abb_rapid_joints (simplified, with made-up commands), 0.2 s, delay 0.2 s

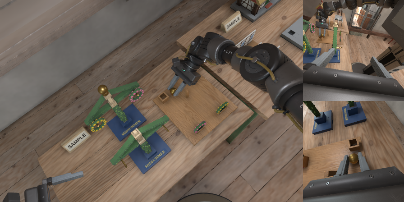R joints 73 20 -128 33 -17 65 -135, 642 -225 775, -10 71 -70, 99 13 0, 28. L joints 47 58 -39 120 -62 35 -120, 401 184 1038, -17 -90 -40, -98 15 9, 110. Torso joints 741. Base. Camera 276 -25 1594, 42 -11 -90, -51 -85 -13
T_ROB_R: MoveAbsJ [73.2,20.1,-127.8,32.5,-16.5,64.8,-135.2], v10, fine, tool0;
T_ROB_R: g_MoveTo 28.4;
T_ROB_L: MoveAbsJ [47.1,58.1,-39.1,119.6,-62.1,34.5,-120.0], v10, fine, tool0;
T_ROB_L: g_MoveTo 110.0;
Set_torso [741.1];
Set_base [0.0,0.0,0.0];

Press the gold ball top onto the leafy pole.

T_ROB_R: MoveAbsJ [78.2,24.0,-126.7,43.4,-19.2,59.6,-135.0], v300, fine, tool0;
T_ROB_R: g_MoveTo 1.3;
T_ROB_L: MoveAbsJ [47.0,58.1,-39.0,119.7,-62.0,34.5,-119.9], v10, fine, tool0;
Set_base [0.1,0.0,0.0];
